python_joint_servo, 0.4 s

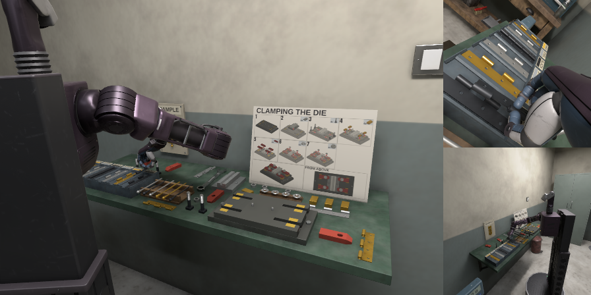R joints 44 50 -55 109 76 -58 -14, 456 -102 75, -3 8 -100, 49 87 6, 0, tips 14 30 90, 16 47 92, 6 38 53, -9 36 47, -18 35 43. Torso joints 711. Base. Camera -598 -399 469, 96 -1 -29, -2 -100 -5
arm.servo_j([0.775, 0.876, -0.952, 1.907, 1.326, -1.013, -0.241])
arm.gripper.move(0.000)
arm.move_thumb(0.014, 0.030, 0.090)
arm.move_index(0.016, 0.047, 0.092)
arm.move_middle(0.006, 0.038, 0.053)
arm.move_ring(-0.009, 0.036, 0.047)
arm.move_little(-0.018, 0.035, 0.043)
torso.move(0.711)
base.move(0.000, 0.000, 0.000)

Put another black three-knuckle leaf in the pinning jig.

arm.servo_j([0.718, 0.850, -0.979, 2.044, 1.198, -1.001, -0.067])
arm.move_thumb(0.015, 0.034, 0.088)
arm.move_index(0.017, 0.041, 0.088)
arm.move_ring(-0.009, 0.036, 0.046)
